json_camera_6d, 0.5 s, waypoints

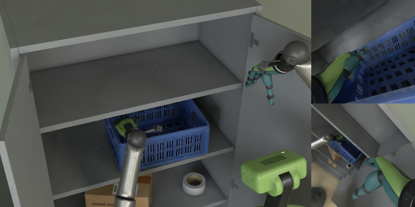R 340 -36 1481, 0 82 58, -47 -51 72, 96, tips 15 -12 123, 21 106 124, 4 106 125, -13 107 122, -28 104 102. L -110 129 1945, -6 44 90, 40 83 -39, 0, tips 65 -96 80, 23 -80 105, 4 -84 111, -13 -78 106, -31 -69 91. Camera 1357, 0 -82 -58
{"right": {"position": [0.340, -0.036, 1.481], "rotation": [-0.882, 0.272, -0.384, -0.471, -0.511, 0.720], "gripper": 0.096, "thumb": [0.015, -0.012, 0.123], "index": [0.021, 0.106, 0.124], "middle": [0.004, 0.106, 0.125], "ring": [-0.013, 0.107, 0.122], "little": [-0.028, 0.104, 0.102]}, "left": {"position": [-0.110, 0.129, 1.945], "rotation": [0.916, -0.333, 0.222, 0.397, 0.833, -0.385], "gripper": 0.000, "thumb": [0.065, -0.096, 0.080], "index": [0.023, -0.080, 0.105], "middle": [0.004, -0.084, 0.111], "ring": [-0.013, -0.078, 0.106], "little": [-0.031, -0.069, 0.091]}}

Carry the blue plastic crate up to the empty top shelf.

{"right": {"position": [0.340, -0.036, 1.481], "rotation": [-0.882, 0.273, -0.384, -0.471, -0.510, 0.720], "gripper": 0.096, "thumb": [0.015, -0.012, 0.123], "index": [0.021, 0.106, 0.124], "middle": [0.004, 0.106, 0.125], "ring": [-0.013, 0.107, 0.122], "little": [-0.028, 0.104, 0.102]}, "left": {"position": [-0.196, 0.155, 1.909], "rotation": [0.915, -0.337, 0.222, 0.400, 0.831, -0.386], "gripper": 0.000, "thumb": [0.065, -0.096, 0.080], "index": [0.023, -0.080, 0.105], "middle": [0.004, -0.084, 0.111], "ring": [-0.013, -0.079, 0.107], "little": [-0.033, -0.069, 0.092]}}
